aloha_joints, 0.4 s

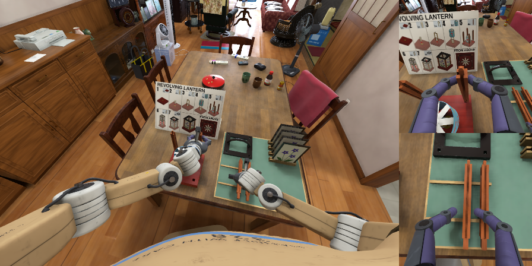R joints 3 23 -46 91 15 -67 147, 350 -255 785, 39 -16 -91, -37 -93 0, 32, tips 0 -25 146, 0 24 147. L joints 41 -5 -86 64 19 -47 144, 506 -86 948, 78 -32 -54, -38 -92 0, 11, tips 0 10 144, 0 -18 145. Torso joints 642. Base. Head -9 51. Camera 90 -14 1506, 62 -10 -78, -16 -99 0
[0.721, -0.088, -1.495, 1.122, 0.325, -0.829, 2.519, 0.09, 0.000, 0.010, 0.144, 0.000, -0.018, 0.145, 0.052, 0.397, -0.807, 1.589, 0.267, -1.169, 2.560, 0.25, 0.000, -0.025, 0.146, 0.000, 0.024, 0.147, 0.642, 0.000, 0.000, 0.000, -0.158, 0.891]

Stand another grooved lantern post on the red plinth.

[0.721, -0.089, -1.495, 1.121, 0.325, -0.829, 2.519, 0.00, 0.000, -0.016, 0.128, 0.000, 0.022, 0.121, 0.043, 0.400, -0.800, 1.576, 0.263, -1.148, 2.564, 0.25, 0.000, -0.025, 0.146, 0.000, 0.024, 0.147, 0.642, 0.000, 0.000, 0.000, -0.159, 0.892]
